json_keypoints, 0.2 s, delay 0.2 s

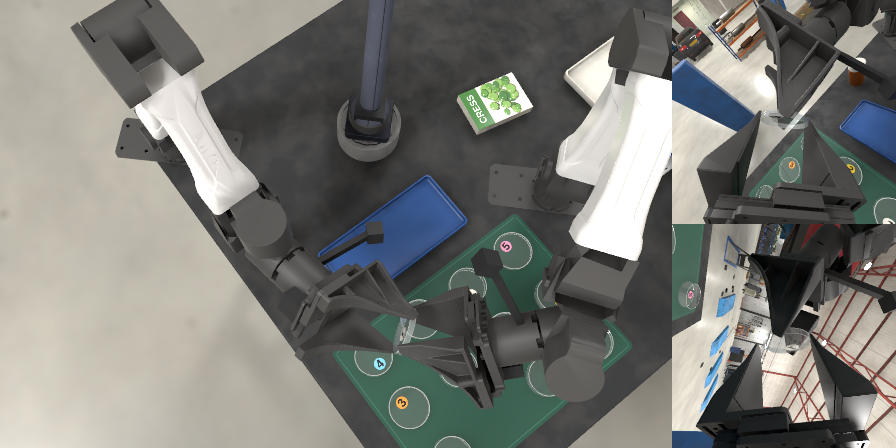R 339 71 186, 58 80 11, -51 25 82, 64. L 340 85 191, 25 -89 -37, -79 2 -61, 57. Camera 472 20 974, -30 -5 -95, -14 99 -1
{"right": {"points": [269.2, -25.6, 171.8, 360.7, 60.4, 150.8, 317.6, 81.7, 220.2]}, "left": {"points": [309.6, 192.1, 235.2, 309.5, 85.7, 167.7, 370.8, 83.8, 214.6]}}

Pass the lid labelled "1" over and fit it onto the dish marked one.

{"right": {"points": [268.6, -24.7, 173.2, 357.4, 62.9, 157.1, 318.3, 81.4, 219.0]}, "left": {"points": [309.6, 192.1, 234.9, 304.6, 85.9, 163.3, 376.2, 83.8, 218.0]}}
